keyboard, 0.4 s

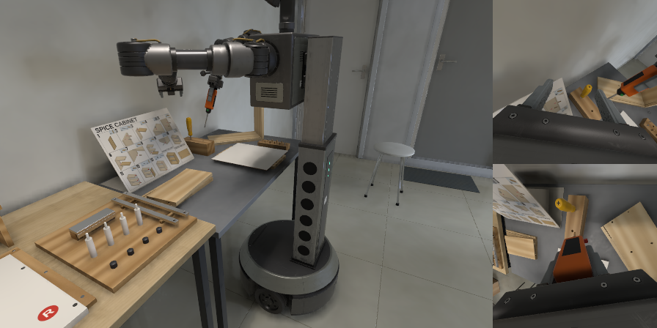R -204 255 1474, -26 93 -27, 11 31 95, 42. L -374 197 1320, -22 57 79, 96 0 27, 80. Base. Camera 1279, -1 40 91, 100 3 0

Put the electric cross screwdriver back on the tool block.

R> a45 f20 s66 i11 e15 l15 x10
